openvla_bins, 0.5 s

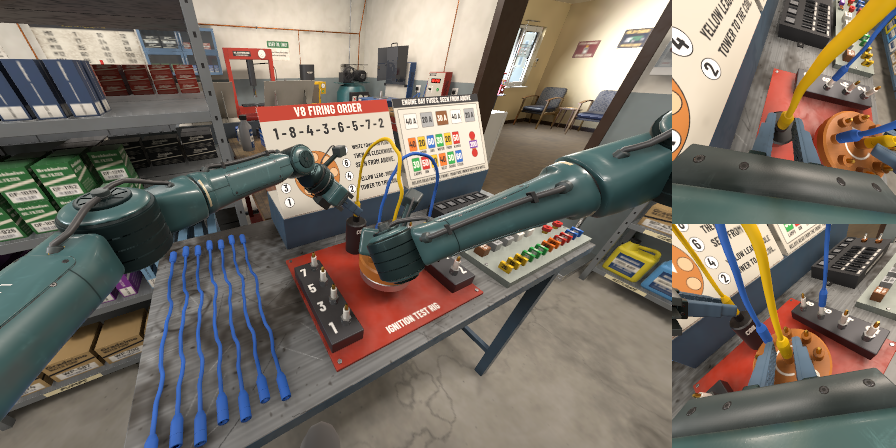R 119 34 514, 19 -3 98, 97 14 -19, 23. L 48 -42 624, 63 41 66, 45 49 -74, 23. Base. Camera 1342, 0 -83 -55

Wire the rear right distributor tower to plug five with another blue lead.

115 132 68 125 126 127 54 88 104 87 127 128 130 54 128 128 128
